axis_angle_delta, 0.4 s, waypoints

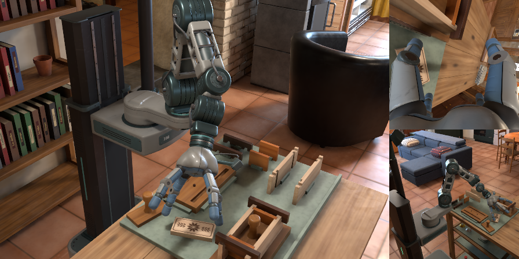R 517 -363 117, 27 -69 -67, -48 -70 53, 160, tips 0 -97 155, 98 0 155, 0 98 155, -98 0 155. Base. Camera 950 -983 803, -48 71 -51, 82 57 2

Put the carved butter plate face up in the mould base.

position: 0.4 0.3 -3.6; rotation: 0.35 -0.84 0.42 0.2; thumb: 0.0 -0.1 0.0; index: 0.0 0.0 0.0; middle: 0.0 0.0 0.0; ring: 0.0 0.0 0.0
base: 0.0 0.0 0.0
